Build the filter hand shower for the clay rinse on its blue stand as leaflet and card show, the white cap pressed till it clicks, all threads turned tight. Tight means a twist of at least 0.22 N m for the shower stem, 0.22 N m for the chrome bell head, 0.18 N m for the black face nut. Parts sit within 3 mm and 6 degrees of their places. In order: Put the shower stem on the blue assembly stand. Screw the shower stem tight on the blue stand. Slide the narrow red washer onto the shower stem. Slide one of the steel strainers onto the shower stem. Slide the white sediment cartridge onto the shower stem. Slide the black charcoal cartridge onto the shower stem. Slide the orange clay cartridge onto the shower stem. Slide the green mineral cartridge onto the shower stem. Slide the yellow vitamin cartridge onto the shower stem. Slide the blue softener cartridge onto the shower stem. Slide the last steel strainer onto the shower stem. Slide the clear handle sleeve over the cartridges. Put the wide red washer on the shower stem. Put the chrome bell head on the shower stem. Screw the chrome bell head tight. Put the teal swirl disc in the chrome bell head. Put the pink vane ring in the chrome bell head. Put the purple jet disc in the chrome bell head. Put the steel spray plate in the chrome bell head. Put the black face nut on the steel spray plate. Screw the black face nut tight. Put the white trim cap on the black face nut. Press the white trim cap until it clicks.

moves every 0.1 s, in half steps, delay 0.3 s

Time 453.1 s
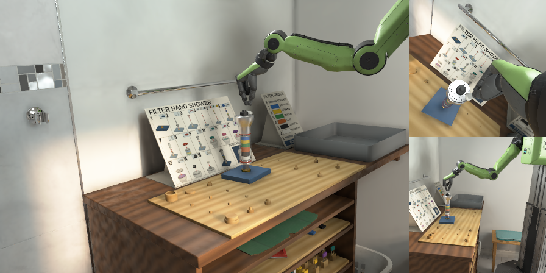C512 R535537566500600500422500563000t515540625i516553626m507544574r490540566e622504528

R503508495t500483500i498518500
R503508495501498503500
R502506496i499508500
R502506496502498501500
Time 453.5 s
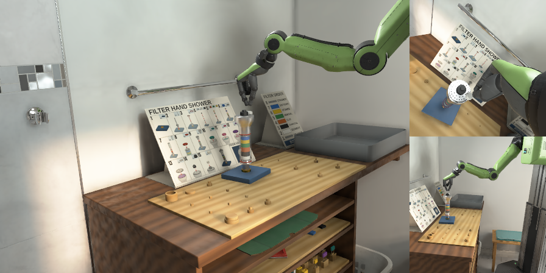C512 R535537566500600500422500563000t515540624i516553625m507544572r490540564e623505528

R502506496
R502508496
R502506496501498503500
R500504496
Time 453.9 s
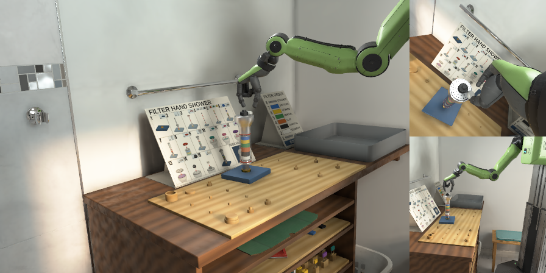C512 R536539565499600501421498561017t515524624i515569625m507544574r490541566e624506527

hold
hold
R500500500
hold
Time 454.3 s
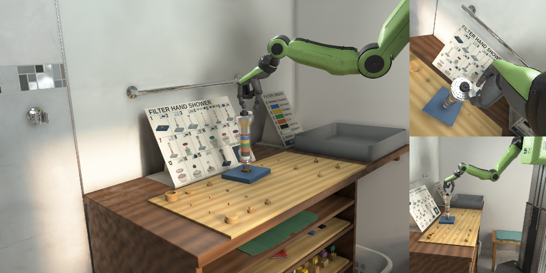C512 R536540564498600502420497560018t515524624i515569625m507544574r490541566e626507527

hold
R500506500
R500512500
R500516500
R500516500
R500514500
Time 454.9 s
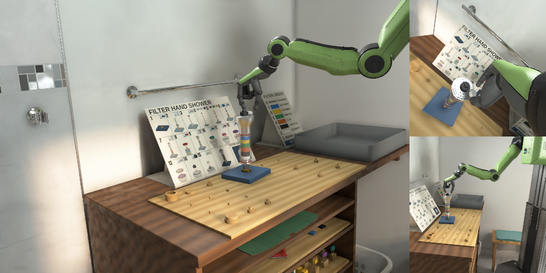C512 R536541564498600502420497560018t515524624i515569625m507544574r490541566e626507526

R500510500
hold
hold
hold
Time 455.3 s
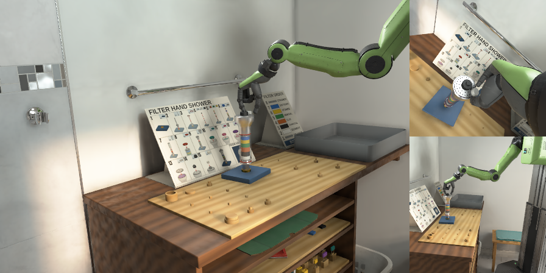C512 R536544564498600501420497560018t515524624i515569625m507544574r490541566e626507526

Rt500506500i500495500
hold
Ri500495500
Rt500504500i501494500
Rt500504500i501495500
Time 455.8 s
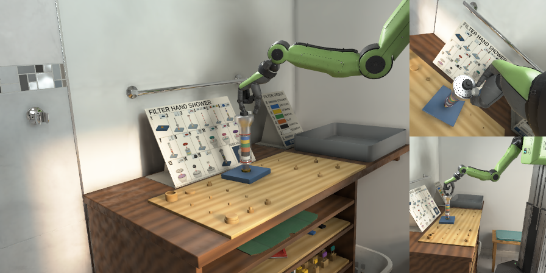C512 R536544564497600501420497560015t515526624i515567626m507544574r490541566e626507526

Rt500501500i500497500
Rt500503499i500496499
Rt501505498i501494498m500500497r500500497
R500494500501498498500t501508498i501492498
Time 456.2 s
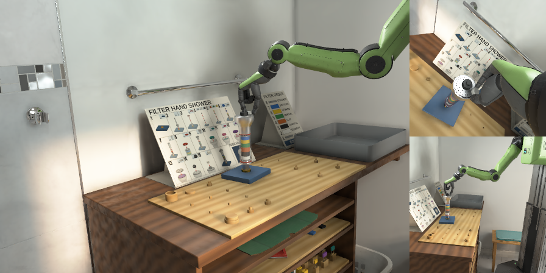C512 R536544564497600501420497560009t515530625i515563626m507544574r490541566e626507526

R498484499i501493498m500500497r500500497
R496478500504492495500m500500497r500500497
R490480502511482492500t500506499m500500497
R487484503517472488500m500500497r500500497
R486486502520466487500
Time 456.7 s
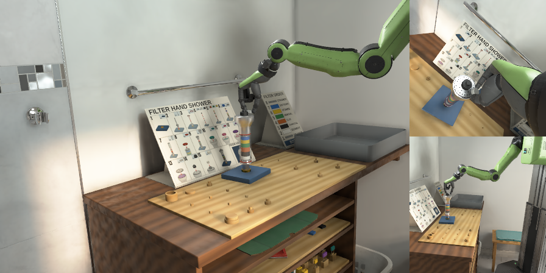C512 R536543564498600502420498560008t515530624i515562626m507544571r490541563e626507526

R487488500520466487500m500500498r500501498
R488488501519468489500
R490492502517474493500
R493494501512482495500
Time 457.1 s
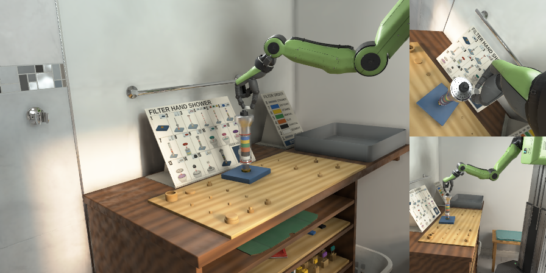C512 R534540565504599511412498547008t515530625i515561625m507544568r490541560e622505526

R497496501506490496500
hold
R500500500502498501500
hold
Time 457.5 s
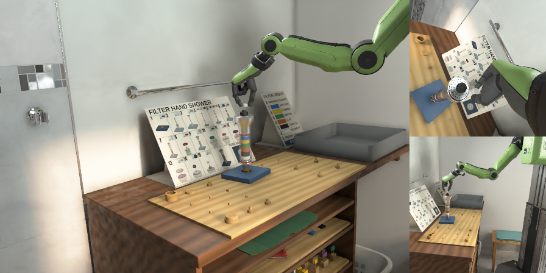C512 R532537566507597525404500526008t515530625i515561625m507544567r490542559e620504526

R500500500500500500500
hold
hold
R497502487500496500500
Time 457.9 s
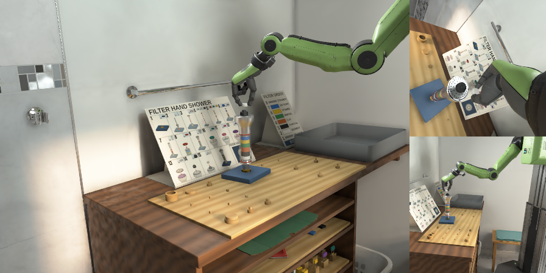C512 R532537566507596527403500524008t515530625i515561625m507544567r490542559e620504526

R495502473500492500500
R493504465500490500500t502507498
R492504467500490500500
R494506475
R498508486500496500500
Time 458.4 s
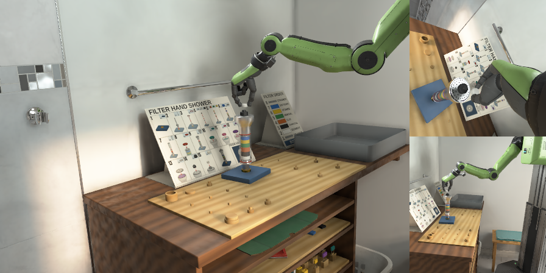C512 R531537564506596527402500522008t515530625i515561625m507544567r490542559e620504525

R498510495
R499510497
R501510498
R501510498t499507499i501494499
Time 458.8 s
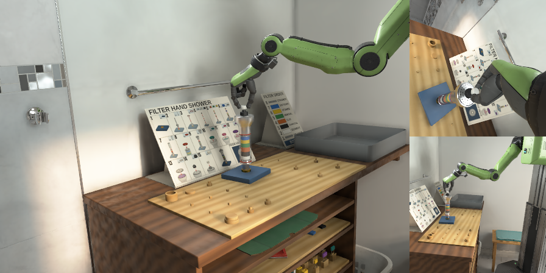C512 R530539559505596527401500517008t516530624i515561625m507544567r490542559e620505522

hold
hold
hold
hold
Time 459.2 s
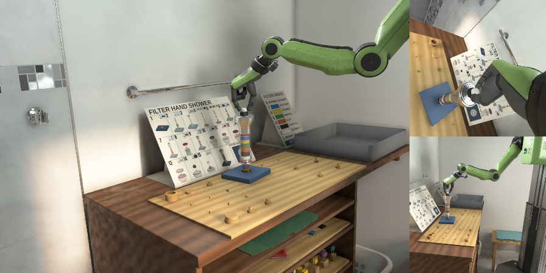C512 R530540559505596527401500516008t516530624i515561625m507544567r490542559e620506521

Rt501503499i501497499
Rt501500500i499500500
Rt500498500i500502500
Rt500497500i500503500
